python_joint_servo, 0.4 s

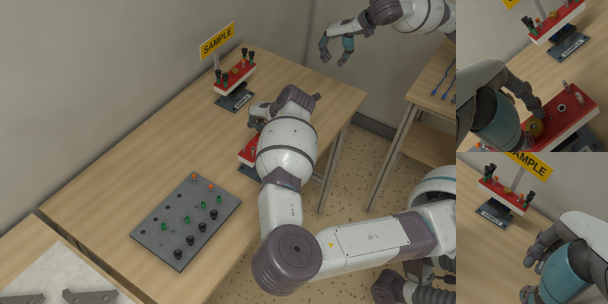R joints 132 47 -68 118 74 -94 59, 690 -115 239, 0 0 -100, 99 15 0, 28, tips 21 34 153, 34 82 155, 9 82 154. L joints -22 114 71 126 74 -71 61, 675 258 149, 1 0 -100, -100 3 -1, 1, tips 6 -42 153, 38 -73 155, 9 -55 88. Torso joints 284. Camera 92 997 1123, 47 -47 -75, -71 -71 0
right.servo_j([2.312, 0.825, -1.188, 2.068, 1.293, -1.636, 1.038])
right.gripper.move(0.028)
right.move_thumb(0.021, 0.034, 0.153)
right.move_index(0.034, 0.082, 0.155)
right.move_middle(0.009, 0.082, 0.154)
left.servo_j([-0.383, 1.982, 1.238, 2.196, 1.296, -1.243, 1.067])
left.gripper.move(0.001)
left.move_thumb(0.006, -0.042, 0.153)
left.move_index(0.038, -0.073, 0.155)
left.move_middle(0.009, -0.055, 0.088)
torso.move(0.284)

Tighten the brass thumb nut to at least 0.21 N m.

right.gripper.move(0.029)
right.move_index(0.034, 0.083, 0.155)
left.servo_j([-0.383, 1.982, 1.238, 2.195, 1.296, -1.242, 1.065])
left.gripper.move(0.006)
left.move_thumb(0.004, -0.038, 0.153)
left.move_index(0.040, -0.077, 0.155)
left.move_middle(0.009, -0.055, 0.087)
